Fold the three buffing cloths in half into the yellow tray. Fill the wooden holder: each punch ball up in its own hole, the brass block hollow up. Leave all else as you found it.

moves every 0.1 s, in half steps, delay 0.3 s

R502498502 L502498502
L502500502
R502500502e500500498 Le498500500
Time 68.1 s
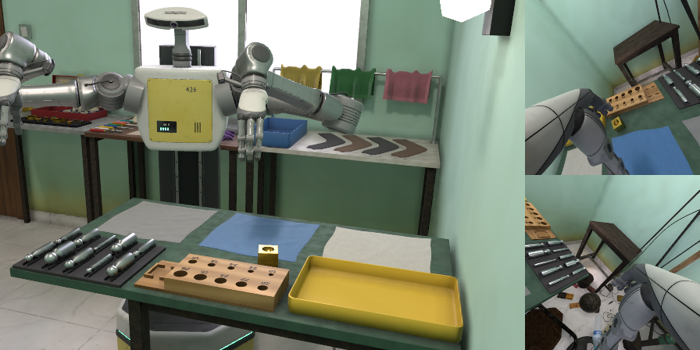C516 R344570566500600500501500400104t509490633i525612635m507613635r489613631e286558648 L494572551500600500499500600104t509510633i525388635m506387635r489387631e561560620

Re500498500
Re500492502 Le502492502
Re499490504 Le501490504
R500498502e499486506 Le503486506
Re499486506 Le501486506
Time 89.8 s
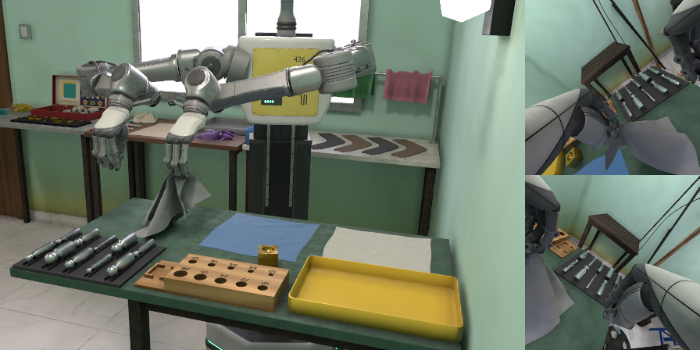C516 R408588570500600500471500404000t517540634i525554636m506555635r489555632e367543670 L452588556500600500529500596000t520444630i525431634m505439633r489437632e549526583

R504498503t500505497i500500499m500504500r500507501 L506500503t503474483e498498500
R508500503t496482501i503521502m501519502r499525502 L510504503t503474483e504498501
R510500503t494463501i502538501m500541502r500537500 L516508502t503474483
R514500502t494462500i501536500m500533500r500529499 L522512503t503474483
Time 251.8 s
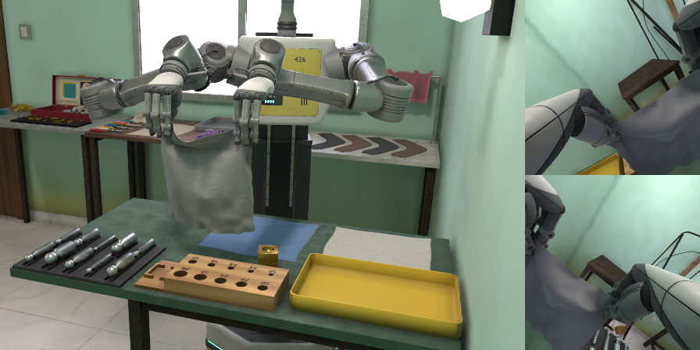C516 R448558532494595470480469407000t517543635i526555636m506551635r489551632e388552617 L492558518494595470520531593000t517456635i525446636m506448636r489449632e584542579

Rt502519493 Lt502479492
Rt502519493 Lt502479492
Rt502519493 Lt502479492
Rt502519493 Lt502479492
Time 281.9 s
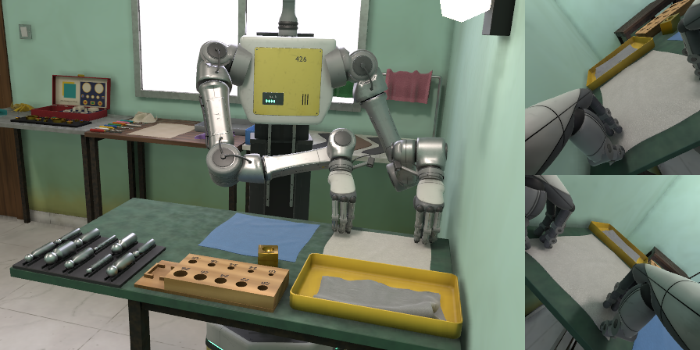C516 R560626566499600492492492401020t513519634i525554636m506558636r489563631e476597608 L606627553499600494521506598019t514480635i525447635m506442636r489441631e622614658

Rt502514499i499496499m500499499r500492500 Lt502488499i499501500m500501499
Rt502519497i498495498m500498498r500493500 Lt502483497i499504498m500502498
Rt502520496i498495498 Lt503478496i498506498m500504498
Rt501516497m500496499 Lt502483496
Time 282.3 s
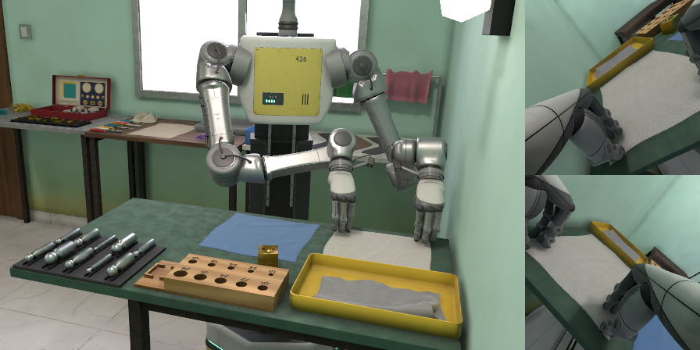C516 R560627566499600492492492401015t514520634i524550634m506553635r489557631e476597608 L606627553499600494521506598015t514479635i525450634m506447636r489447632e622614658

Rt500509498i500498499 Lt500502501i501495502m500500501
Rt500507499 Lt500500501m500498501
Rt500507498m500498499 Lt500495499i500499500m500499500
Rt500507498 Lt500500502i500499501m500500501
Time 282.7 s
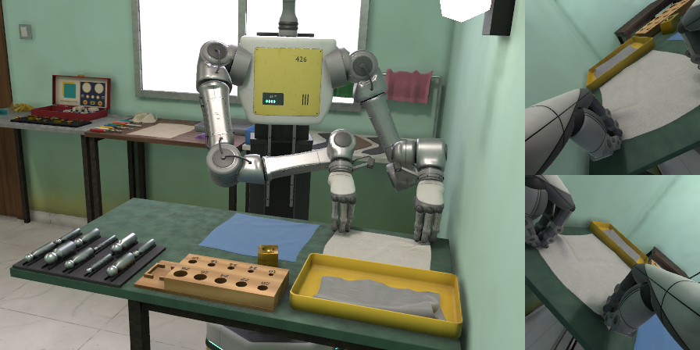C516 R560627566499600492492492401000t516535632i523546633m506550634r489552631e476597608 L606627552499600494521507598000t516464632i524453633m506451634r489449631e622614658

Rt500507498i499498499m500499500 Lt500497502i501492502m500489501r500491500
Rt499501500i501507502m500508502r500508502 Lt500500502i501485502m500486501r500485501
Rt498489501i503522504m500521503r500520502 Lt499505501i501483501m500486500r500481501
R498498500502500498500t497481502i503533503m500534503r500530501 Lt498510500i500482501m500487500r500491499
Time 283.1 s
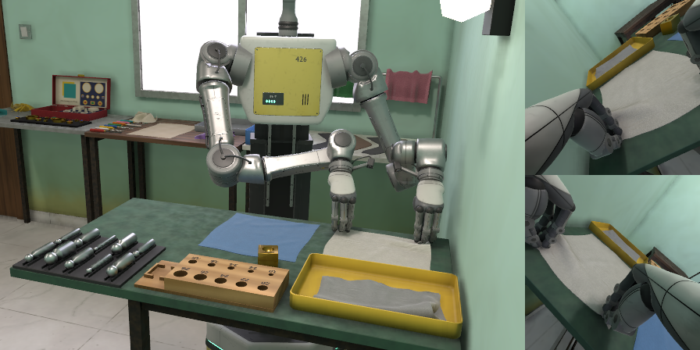C516 R560627566499600491492491401000t516536632i524547633m506548633r489552631e476597608 L606627552499600493521507598000t516463634i524450634m506449635r489448631e622614659

Rt497480502i502529501m500524501r500522499 L498502500502500500500t498515499i500487500m500488500r500490499
R498500502502500500500t497481501i498519499m500516499r500511498 Lt497520499i499489500m500487500r500489499
R499502504502500500500t497484500i498508499m500507499r500507499 Lt496524498i500490499m500488500r500487500
R499502504502500500500t497484500 L499500504502498498500t496523498i500491499m500490500r500489500
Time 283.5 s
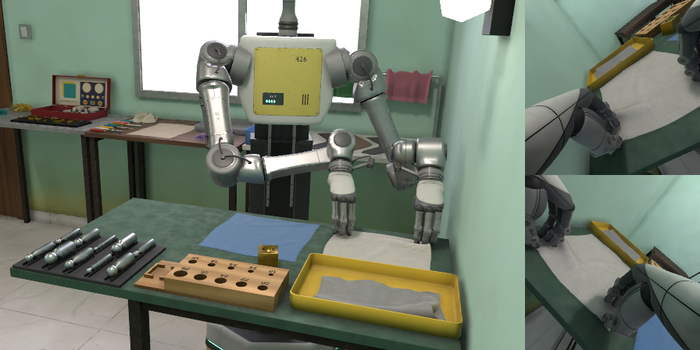C516 R559627566499600492492492401019t516531633i526566637m507567636r489570633e476597608 L606627552499600493521507598015t516464634i525432636m506433635r489431632e622614658

R499502504502500500500t498486500 Lt497518499i500494500
R497502504502500500500t498488500r500501500
Lt499504500
R499502504502500498500 L498498502502502500500t500501501
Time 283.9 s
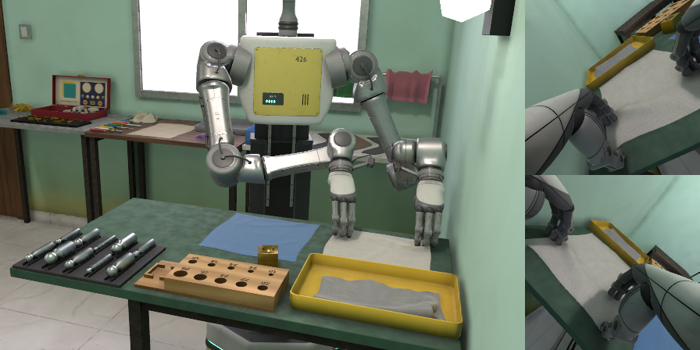C516 R559627566499600494491493401051t513517633i525584635m507584636r489585632e476597608 L606627552499600495520505598056t512489632i525417635m506417635r489417631e622614658

Rt499493501 Lt500498501
R500500502502500500500t499495501 Lt501495501
R499500504502498500500t499496501 L500498502500500498500t501494501
R499502504502498500500t499497501 Lt501493501
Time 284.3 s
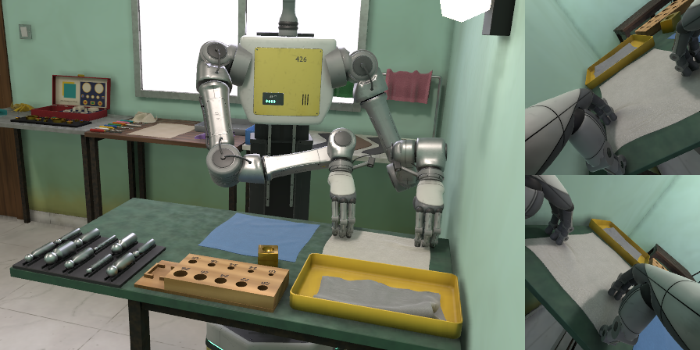C516 R559627566500600495491495401055t512513633i525585635m507585636r489585632e477597608 L606627552499600496521504598062t512493633i525416636m506415635r489415631e622614657

R498500502502500500500t500499501 L498498500502500500500t501493501
R498500502t500499500 Lt501493500
Lt501493500
Rt500500499 L500500502
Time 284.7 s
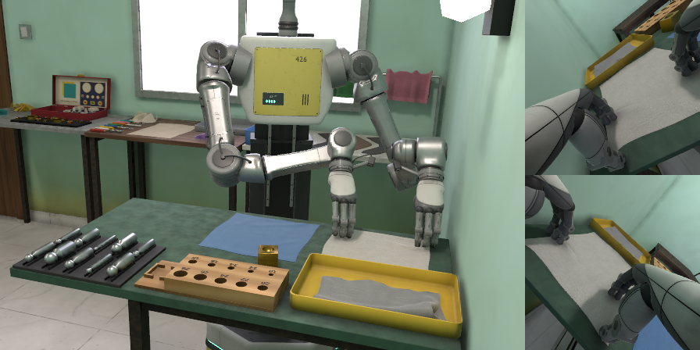C516 R560627566500600497492497400056t512513634i525585635m507585636r489585632e477597608 L606627553500600497521503598057t512489634i525416636m506415635r489415631e623613657

Rt500501500 Lt501496500
Rt500502500
Rt500502500
Ri500498500m500498500r500498500 Li500502500m500502500r500502500
R498500502500500498500t501505500i500495500m500494500r500494500 Lt501495500i500506500m500505500r500505500
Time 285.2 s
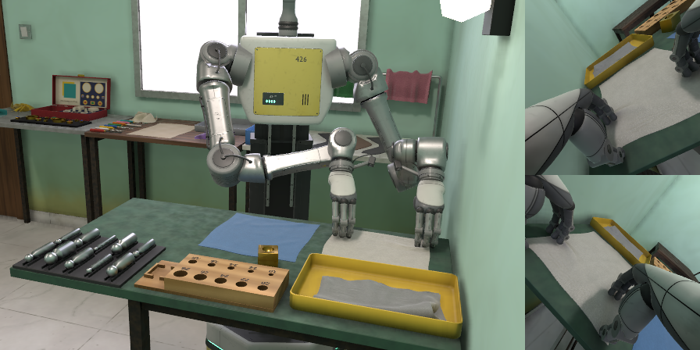C516 R560627566499600498491498400055t512513634i525585635m507585636r489585632e477597608 L606627552499600498521502598051t513482634i525416636m506415635r489415631e623613656

R498502500502500498500t501509500i500491500m500491500r500491500 Lt501492500i500509500m500508500r500508500
Rt502512500i500489500m500495500 Lt502489500i500506500m500510500r500510500
Rt501504500i500495500m500494500r500494500 L498502500t501494500i500506500m500505500r500505500
Rt500498500i500496500m500494500r500496500 Lt501496500i500504500m500505500r500504500
R498500502500500500500t500502500m500499500r500496500 Lt501495500r500502500
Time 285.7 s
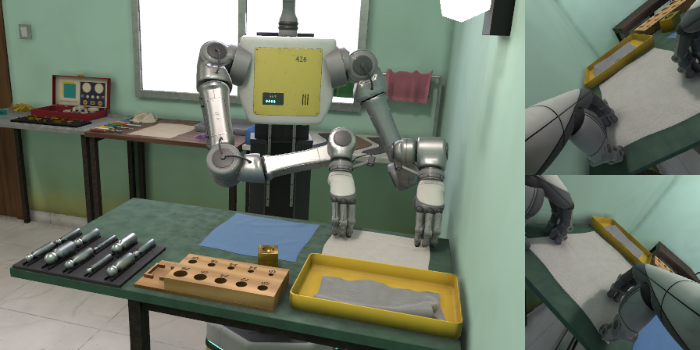C516 R559627566500600499491499400046t513516634i525578636m507579636r489578632e477597608 L606627552499600498521502598041t514479634i525423636m506421635r489421631e623613656

Rt501510499i500495499m500499499r500495500
R500502502t501517497i499492498m500497498r500495500 Lt501494499i500503499r500503500
Rt502520496i499490497m500494498 Lt501487497i499508498m500503499r500506500
Rt501517496i499492498m500494499r500497500 Lt502481496i499511498m500505499r500507500
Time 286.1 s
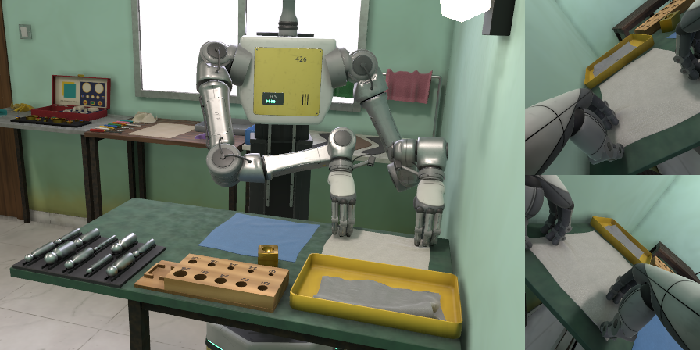C516 R559627566500600499491499400039t513519634i525573636m507576636r489573632e477597608 L606627552499600498521502598033t514477635i525427636m506427635r489427631e623613656

Rt500510498i500494499m500495500r500497500 Lt501483496i499508498
Rt499505499i500496500m500496500r500496500 Lt500491498r500503500
Rt499501501r500496500 Lt499499500i500501500m500503500r500503500
Rt498497501i500500501m500497500r500496500 Lt498504502i501499501m500502500
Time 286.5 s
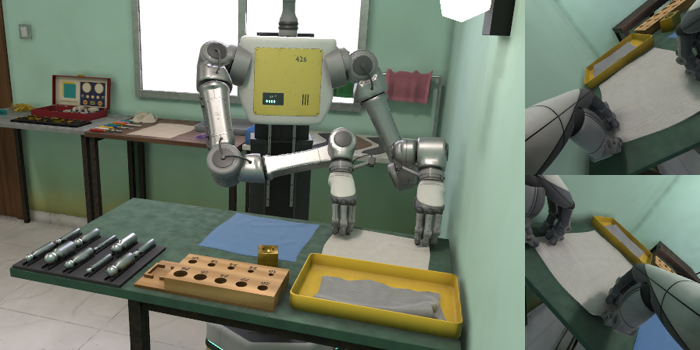C516 R560627566500600499491499400011t517539631i524562633m507571634r489568632e477597608 L606627552499600498521502598014t516464632i524436634m506430634r489433631e623613656

Rt498495502r500496500 Lt498506502i501498501r500502500
Rt498495502 Li501499501m500502500r500502500
R498498502t499496502i500501501r500498500 Li500499501r500502500
Rt499497501m500499501r500498500 Lt499503501r500502500
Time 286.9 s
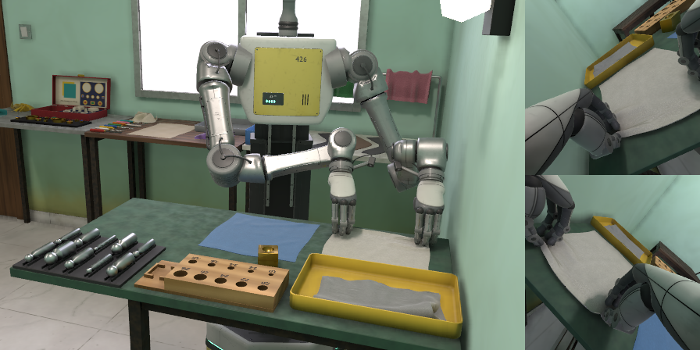C516 R560627566500600499491499400008t517540631i524560633m507567634r489563632e477597608 L606627552499600498521503598010t517461632i524438634m506432635r489436631e623613656

R498496502t499496501i501502501m500501501r500501500 L499498504502500498500t499503501i500498501m500500501r500499500
R498492502502500500500t498490501i501510501m500508501r500510501 L500492502504500499500t498509501i500491501m500494501r500490501
R498488502t497484501i501520501m500516500r500517500 L498490500504498499500t497515501i500482501m500486501r500480501
R500488500t497483500i500522500m500517500r500519500e501492490 L496488497t497516500i500480500m500484500r500483500
R498490500t498488500m500512500r500513499 L496488497r500489499
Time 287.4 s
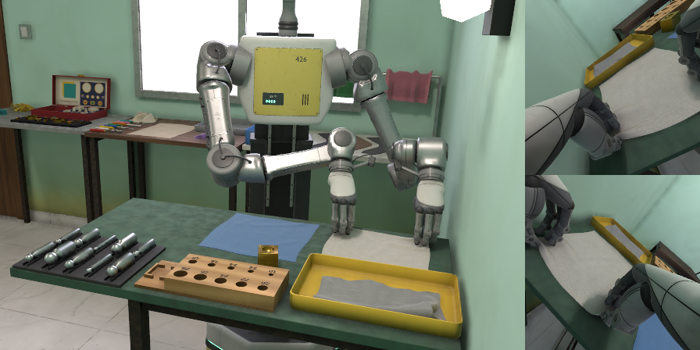C516 R559627566500600499491499400012t516536633i524561635m507566635r489560632e477597608 L606627552499600498521502598015t516466634i525436635m506432635r489438631e623613656

R496492499i500507500r500511499 L496488497r500492499
R498492500 L496490497
R498494500r500504500 L496494497
R498494500 L499496496
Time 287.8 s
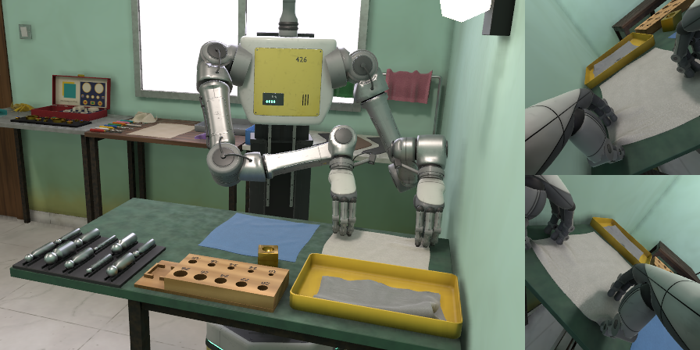C516 R560625566500600500491500400050t513518634i525583635m507584635r489580632e477596606 L606626552500600500520500598050t513482634i525416636m506416636r489420632e623613654

L499496496
R498498500
hold
L498498502
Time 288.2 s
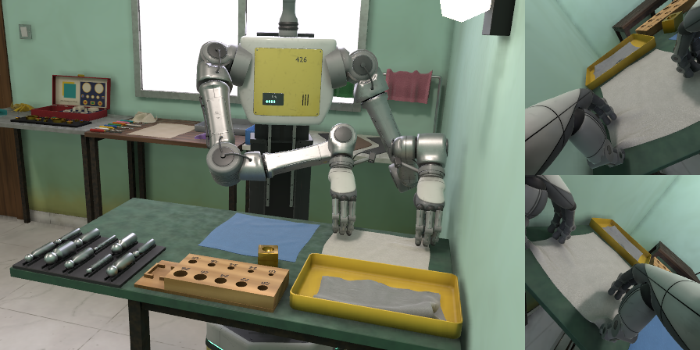C516 R559624565500600500491500400054t513516634i525586636m507586635r489586631e477596606 L606625551500600500520500598053t513484634i525414635m506415636r489414631e623612653

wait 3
R497500506498500500500 L498500502
R499504510496500499500 L497504504496500499500
R498508512496500499500 L495508503
R498510512 L495510503496500501500
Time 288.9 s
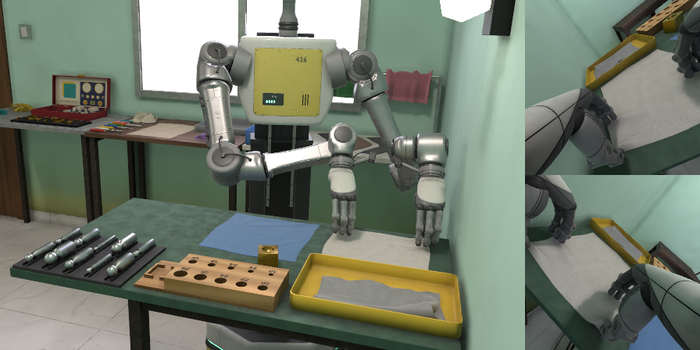C516 R559624565500600500491500400054t513516634i525586636m507586635r489586631e477596606 L605624550500600500520500598053t513484634i525414635m506415636r489414631e623612652

R499512508498500500500 L495510503
R499510504 L497508504e492504503
L498504502e492502499
R498502502 Le494500497
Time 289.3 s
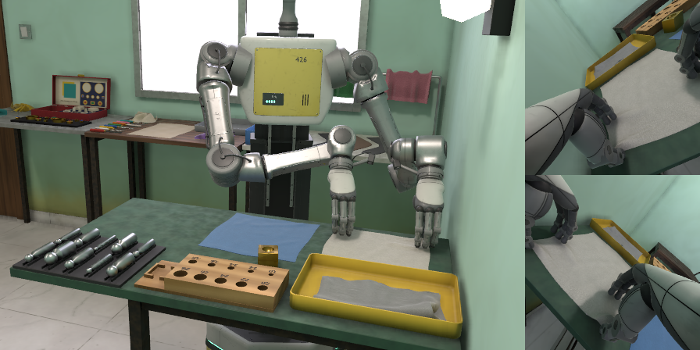C516 R559626567500600498491498400054t513516634i525586636m507586635r489586631e477597607 L605626550500600498520502598053t513484634i525414635m506415636r489414631e622613654

hold
hold
R498502500t500502500i500498500m500498500r500498500 L498502500t500498500i500502500m500502499r500502500
R496500497t501505500i500495500m500495500r500495500 L496502497t501494500i500505500m500506500r500505500
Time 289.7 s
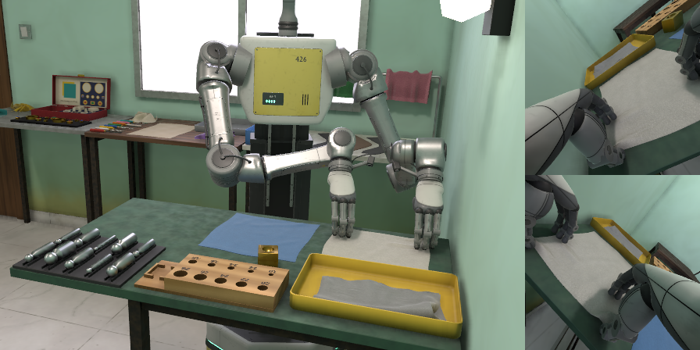C516 R559627567500600497491497400053t513516634i525586636m507586635r489586631e476597608 L605627551499600497520503598053t513484634i525414635m506414636r489414631e621614655

R497500495i500495500r500495500 L497502495t501494500m500505500
R495500493i500495500m500495500r500495500 L497502494t501495500i500505500m500505500r500505500
R495502491t501505500i500494500m500495500r500495500 L495502493i500505500m500505500r500505500
R495502491i500494500m500495500r500495500 L495502493t501495500i500505500m500505500r500505500
R495502493i500494500m500495500r500495500 L495502493t501494500i500505500m500505500r500505500
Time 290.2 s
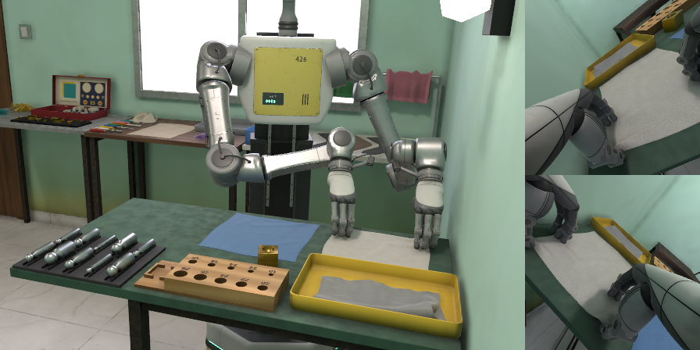C516 R559627567500600498492498400047t513517634i525581636m507581635r489582631e476597608 L605627550499600498520502598049t513484634i525419635m506419635r489418631e621613654

R495502493t501506500i500494500m500495500r500495500 L497502494i500505500m500505500r500505500
R495502493i500494500m500495500r500495500 L497502494t501493500i500505500m500505500r500505500
R495502491t501507500i500494500m500495500r500495500 L497502494i500505500m500505500r500505500
R495502491t501508500i500494500m500495500r500495500 L495502493t501492500i500505500m500505500r500505500
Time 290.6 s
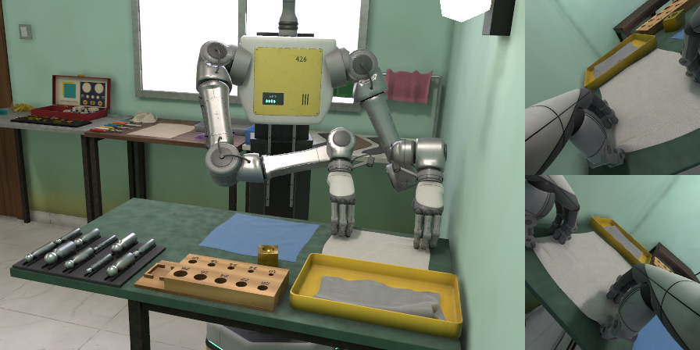C516 R559627565500600498492498400042t513517634i525574636m507575635r489576631e476597607 L604627549499600498520502598043t513485634i525425635m506425635r489424631e621613652

R495502491i500494500m500495500r500495500 L495502493t501492500i500505500m500505500r500505500
R495502493t502509500i500494500m500495500r500495500 L495502493t501491500i500505500m500505500r500505500
R493502493t502510500i500493500m500495500r500495500 L497502494t502490500i500506500m500505500r500505500
R493502493t502510500i500493500m500495500r500495500 L497502494t502489500i500506500m500505500r500505500
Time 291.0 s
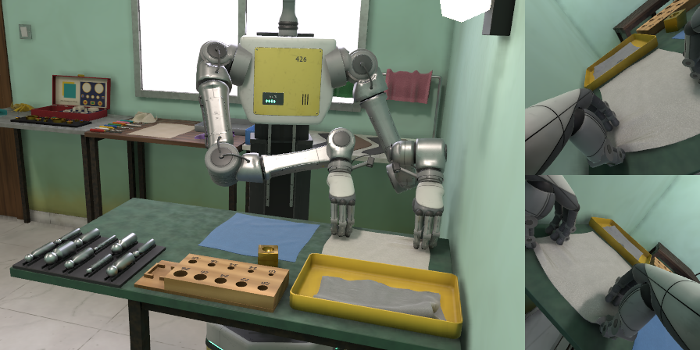C516 R559627564500600498492498400033t513518635i525567636m507569635r489569631e476596607 L604627547499600498520502598036t513483635i525431636m506431635r489431631e620613651

R495502491t502511499i500493499m500495500r500495500 L497504494t502489499i500506500m500505500r500505500
R495502491t502511499i500493499m500495500r500495500 L495504493t502488499i500506500m500505500r500505500
R495502493t502511499i500494499m500495500r500495500 Lt502487499i500506500m500506500r500505500
R497502495t501509499i499495499m500494499r500495500 L496504497i500506499m500506499r500505500
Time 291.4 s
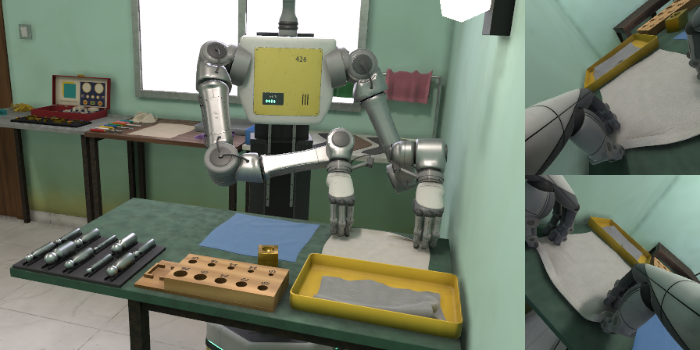C516 R558627563500600498492498400021t514524635i525559636m507563635r489563631e475596606 L604627546499600498520502598025t514479635i525438636m506437636r489437631e620613650

Rt501508499m500494499r500494500 Lt502489499i500507499m500506500r500505500
Rt501509500m500495500r500494500 Lt502489499m500505500r500505500
Rm500496501r500495500 Lt502488499m500504500r500505500
Rt502509499m500497500 Lt502489499
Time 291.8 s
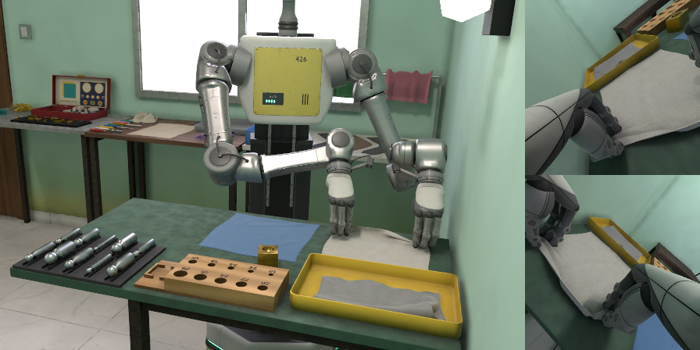C516 R558627562500600498492498400006t515532635i525552635m507556635r489557632e475596606 L603627545499600498520502598013t514474635i525445635m506444635r489443631e620612649

Rt502512499 Lt502488499
Rt502511498 Lt502488499
Rt502516496i499496499m499496498 Lt502487499
Rt503522493i498492497m499494497 Lt502486498
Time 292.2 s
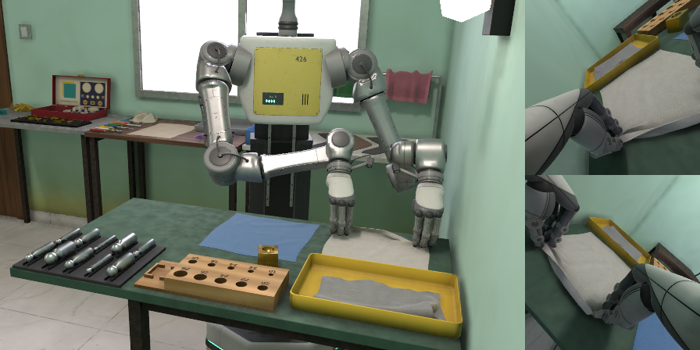C516 R558627562500600498492498400002t516534636i525552635m507553636r489551632e475596606 L603627545499600498520502598004t515468636i525449635m506449635r489448631e620612649

Rt503523493 L498504500t503485498
R498502500t503523493i498492497 L498502500t502487498i500499500
R498500502t503523493 Lt502484496i499503499m500503499
Rt503523493 Lt503479494i498507498m500505498
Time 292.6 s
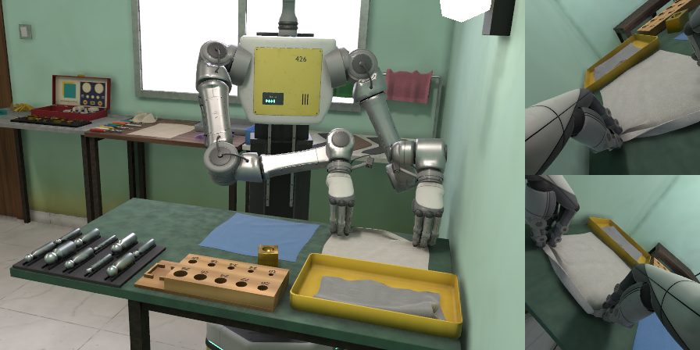C516 R558627562500600498492498400000t516536636i525551635m506553636r489551632e475596606 L603627545499600498520502598001t516465637i525448635m506448636r489449631e620612649

R498498502t503523493 L500500502t503476492i497509496m499506497
Rt503522493 Lt503477492m499506497
R498498502t503522493 L500498502t503478493
R498498502t503522493 Lt503478493
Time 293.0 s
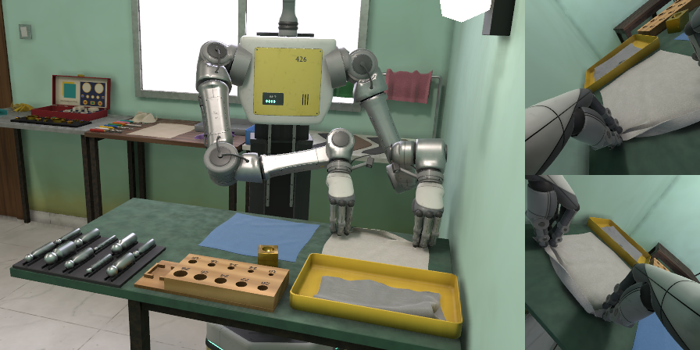C516 R558627562500600498492498400000t516536636i525551635m507554637r489551632e475596606 L603627545499600498520502598000t516462636i525447635m507448636r489449631e620613649

R498494502t503522493 L498496502t503479493
R498492500t503522493 L498494500t503479493
R497488495t503522493 L496488497t503479493
R495484493t503522493 L497484494t503479493
R495482491t503522493 L495480491t503479493
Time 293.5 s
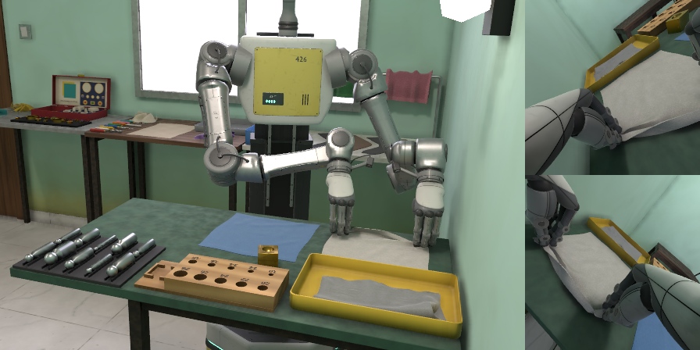C516 R558626562500600497491497400000t516536636i525551635m507554637r489551632e475596606 L603626545499600497520503598000t517460636i524446635m506448636r489449631e620613649

R495480489t503522493e498486486 L493478489t503479493
R494478487t503522493 L494478487t503479493
R494476487t503522493 L494478487t503479493
R495480491t503522493 L495480491t503479493
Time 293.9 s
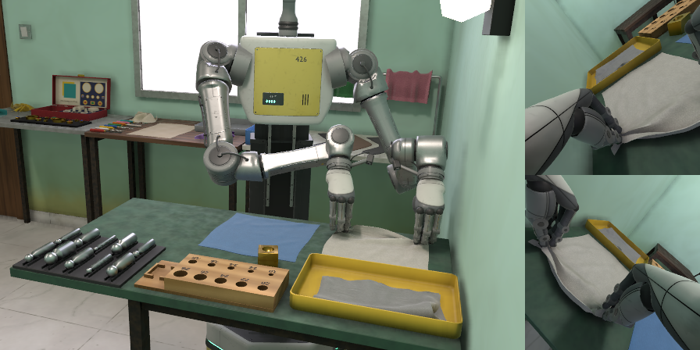C516 R557624560500600497492497400000t516536636i525551635m507554637r489551632e475595605 L603624544499600497520503598000t517460636i524446635m506448636r489449631e620612647

R497486495t503522493 L495486495t503479493
R498492498t503522493 L496492497t503479493
R498496500t503522493 Lt503479493
Rt503522493 Lt503479493
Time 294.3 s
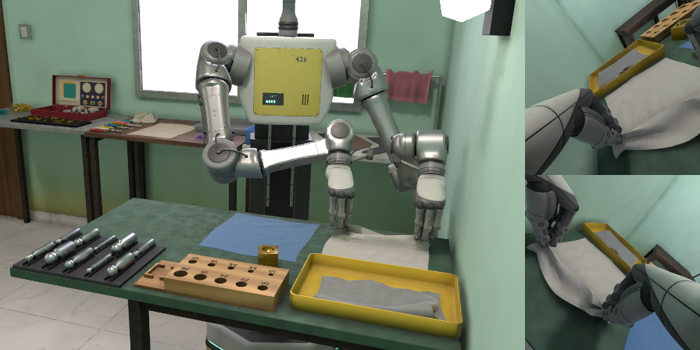C516 R556620557500600497491497400000t516536636i525551635m507554637r489551632e475592603 L602620541499600497520503598000t517459636i525446635m506448636r489449631e620610643

Rt503522493 Lt502479493
Rt503522493 Lt502479493
R498498502t503522493 L498496502t502479493
R496492497498500500500t503522493 L498492500t502479493
R497484494t503522493 L497484495498502500500t502479493
R496476487496500501500t503522493 L495474489494502501500t502479493
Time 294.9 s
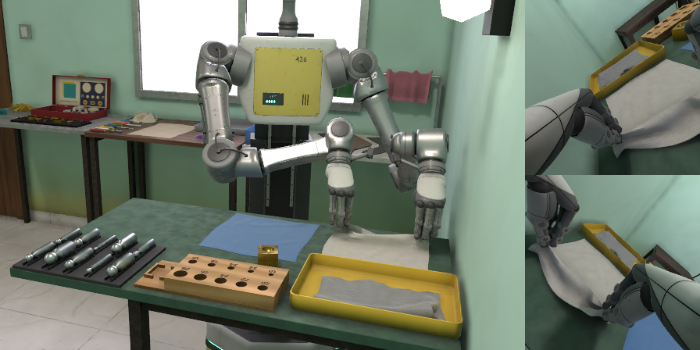C516 R556619557500600497491497400000t516536636i525551635m507554637r489551632e475592602 L602619541499600497520503598000t517459636i525446635m506448636r489449631e620610642

R492468483494500501500t503522493 L494468485492500501500t502480493
R491462479490500501500t503522493 L493462481492498501500t502480493
R489458476490500501500t503522493 L491458479492500501500t502479493
R490458472490500501500t503522493e495474477 L489456476490500503500t502480493
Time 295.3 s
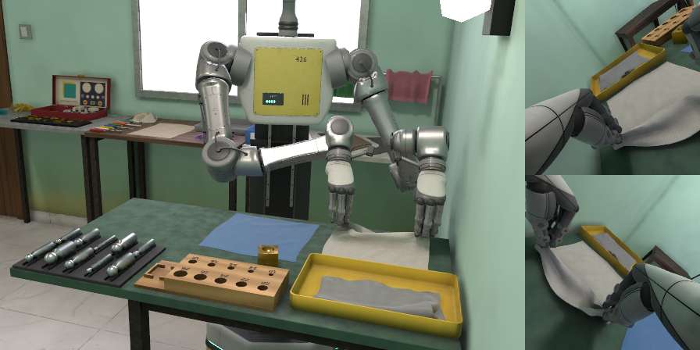C516 R556616555499600496492496400000t516536636i525551635m507554637r489551632e475591601 L601616539499600496521505598000t517459636i525446635m506448636r489449631e620609641

R490458470490500501500t503522493 L491458475490500503500t502480493
R490458470490500501500t503522493 L490456472490500503500t502480493
R490458472490500501500t503522493 L490458472490500503500t502480493
R490458470490500501500t503522493 L490460472490500503500t502480493
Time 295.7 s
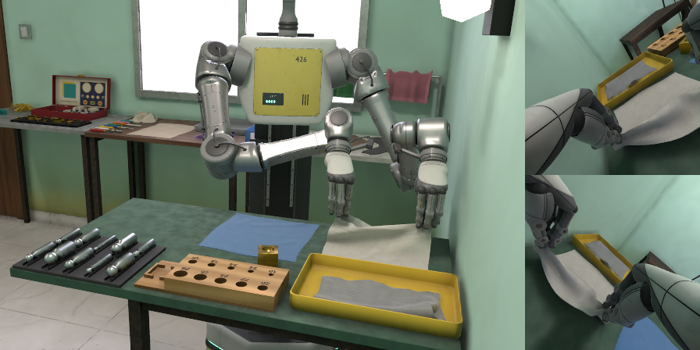C516 R554609550499599489492489401000t516536636i525551635m507554637r489551632e474587598 L600609534498599490521511597000t517459636i525446635m506448636r489449631e620607636

R490462470490500501500t503522493 L490462472490500501500t502480493
R490466472490500501500t503522493 L491466475490500501500t502480493
R491474479492500501500t503522493 L491472479492500501500t502480493
R492480485494500499500t503522493 L494478485494500501500t502480493
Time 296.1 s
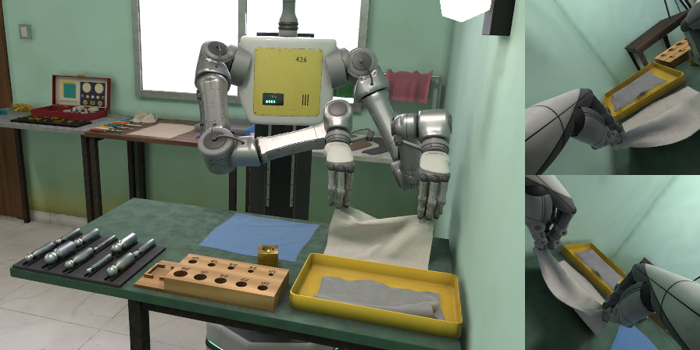C516 R553600543498598483492482402000t516536636i525551635m507554637r489551632e473582594 L598601528496598483520518596000t517459636i525446635m506448636r489449631e619605631

R495484489496500499500t503522493 L495484489t502480493
R497490495t503522493 L497492495t502480493
Rt503522493 L498496500498500500500t502480493
Rt503522493 Lt502480493
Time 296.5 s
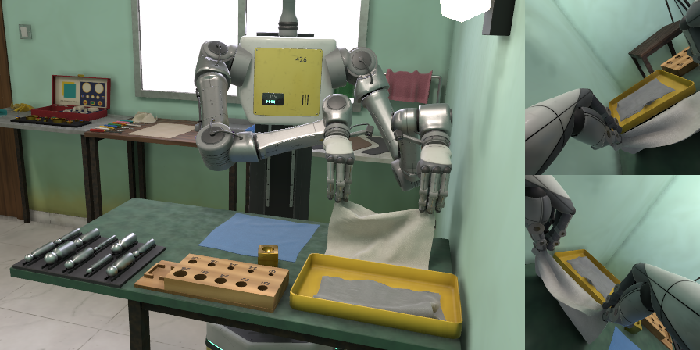C516 R551595538498597477492477403000t516536636i525551635m507554637r489551632e472579592 L597595523495597477520523595000t517459636i525446635m506448636r489449631e618603627

Rt503522493 Lt502480493
Rt503522493 Lt502480493
Rt503522493 Lt502480493
Rt503522493 Lt502479493
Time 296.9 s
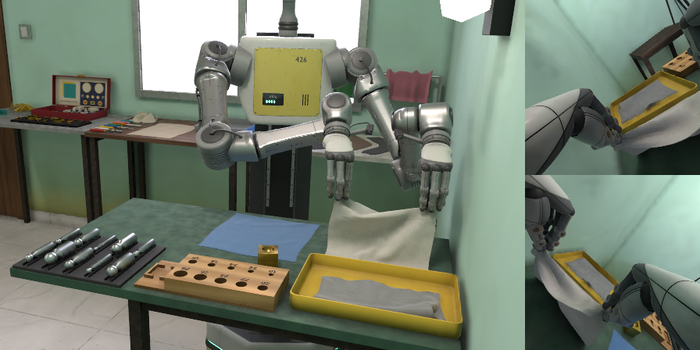C516 R551594537498597476492476403000t516536636i525551635m507554637r489551632e472579591 L597594522495597476520524595000t517459636i525446635m506448636r489449631e618602627

Rt503522493 Lt502479493
R498498502t503522493 Lt502480493
R496494497498500500500t503522493 L496494499t502480493
R495488495496500499500t503522493e495488493 L494488497498500502500t502479493
R495480491496500499500t503522493 L495482491496500501500t502479493
R493474489494500501500t503522493 L493476489494500501500t502479493
R494466483492500501500t503522493 L494470485492500501500t502480493
R493460479492500501500t503522493 L493466481492500501500t502480493
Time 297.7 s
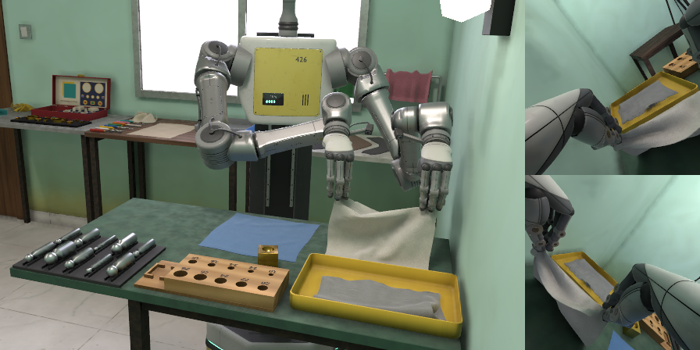C516 R551593536498597475492475403000t516536636i525551635m507554637r489551632e471578591 L597594521495597476520525595000t517459636i525446635m506448636r489449631e618602626

R491458477492500501500t503522493 L493464477492500501500t502479493
R491456475490500501500t503522493m499492496 L491462475490500503500t502479493
R492454473488500500500t503522493 L491460475490500503500t502480493
R492456473490500501500t503522493e496470483 L493460475490500501500t502480493
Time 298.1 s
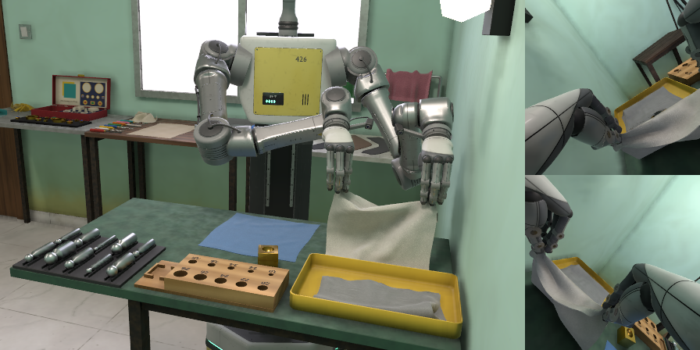C516 R550587532497596471492471405000t516536636i525551635m507554637r489551632e471574589 L596588518494596471520529594000t517459636i525446635m506448636r489449631e617600623

R491456475490500501500t503522493e494470483 L493458475490500501500t502480493
R491454475490500499500t503522493e496472485 L493460475490500503500t502479493
R493454475490500499500t503522493 L493460475490500503500t502480493
R494456473490500501500t503522493 L493460475490500503500t502480493
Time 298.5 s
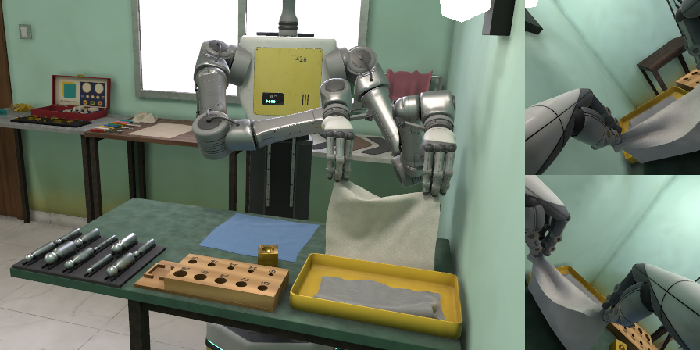C516 R548578526496593464492464407000t516536636i525551635m506554637r489551632e470569586 L594581512492593465520536591000t517459636i525446635m506448636r489449631e616597619

R492462469490500501500t503522493 L494466471490500501500t502480493
R491470462490500501500t503522493 L493474465490500501500t502480493
R491482460490500501500t503522493 L491484460490500501500t502480493
R491488462492500501500t503522493 L491490462492500503500t502480493
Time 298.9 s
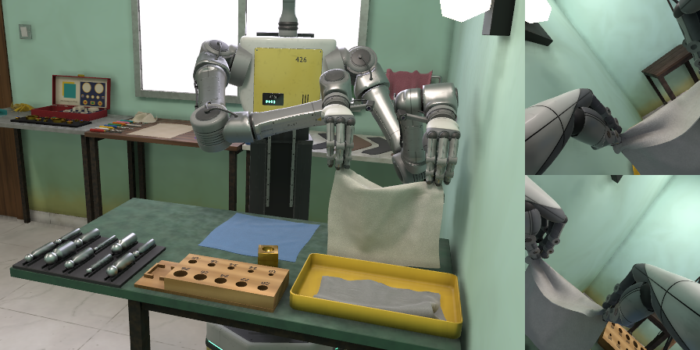C516 R547570520496591458492458410000t516536636i525551635m506554637r489551632e470564583 L593573506491591459519542589000t517459636i525446635m506448636r489449631e615594614

R490494468494500499500t503522493 L492494469494500501500t502480493
R491496475494500499500t503522493e493488495 L491494475494498501500t502480493
R493496481t503522493e494490497 L492496483t502480493
R494496487t503522493 L496498487t502480493
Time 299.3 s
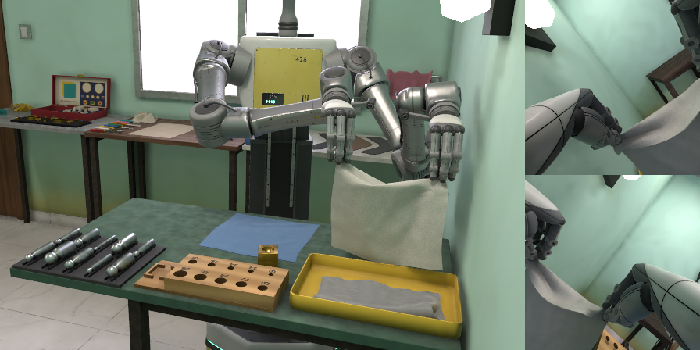C516 R546565512495588453493453412000t516536636i525551635m506554637r489551632e469560582 L592570498490588454519547586000t517459636i525446635m506448636r489449631e612591610

R497498494t503522493 L499496494498500500500t502480493
Rt503522493 Lt502480493
Rt503522493 Lt502480493
Rt503522493 Lt502480493
